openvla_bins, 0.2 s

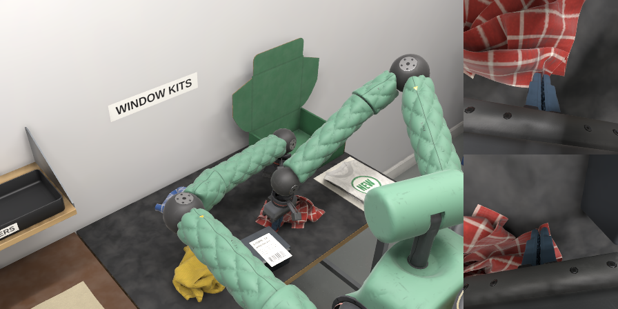R 147 236 1714, -8 74 67, -74 41 -54, 2. L 161 149 1830, -8 94 35, -94 -18 28, 2. Base. Camera 1223, -2 -81 -59

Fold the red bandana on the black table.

128 120 122 128 128 128 13 127 119 123 127 124 126 12 128 128 128
